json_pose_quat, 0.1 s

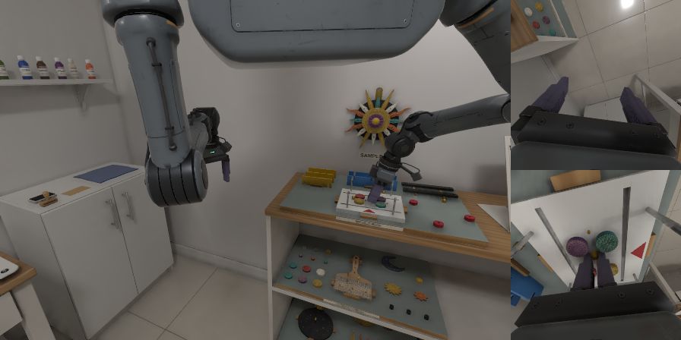R 339 -360 50, 14 24 -96, -86 51 0, 12. L 359 200 148, 0 0 -100, -50 87 0, 94. Base. Camera -425 118 456, 94 -8 -33, -9 -99 -4
{"right": {"position": [0.339, -0.360, 0.050], "rotation": [0.119, -0.492, 0.860, 0.070], "gripper": 0.012}, "left": {"position": [0.359, 0.200, 0.148], "rotation": [0.002, 0.258, -0.966, 0.000], "gripper": 0.094}, "base": [0.000, 0.000, 0.000]}

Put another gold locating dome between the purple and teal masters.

{"right": {"position": [0.339, -0.360, 0.049], "gripper": 0.027}}
